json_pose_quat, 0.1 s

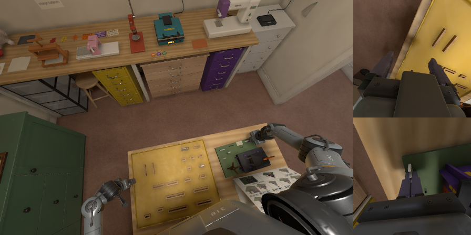R 177 -621 50, 0 0 -100, -99 12 0, 6. L 240 300 158, 0 0 -100, 7 -100 0, 93. Base. Head -23 69. Camera 211 -22 1050, 33 -14 -93, -39 -92 0
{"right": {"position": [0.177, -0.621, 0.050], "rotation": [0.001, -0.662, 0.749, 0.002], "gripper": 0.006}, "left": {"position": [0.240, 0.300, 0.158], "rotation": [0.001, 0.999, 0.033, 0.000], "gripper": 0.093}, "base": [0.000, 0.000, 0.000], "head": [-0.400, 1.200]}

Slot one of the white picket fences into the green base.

{"right": {"position": [0.177, -0.621, 0.046], "rotation": [0.001, -0.662, 0.749, 0.001], "gripper": 0.000}, "left": {"position": [0.241, 0.300, 0.158]}}
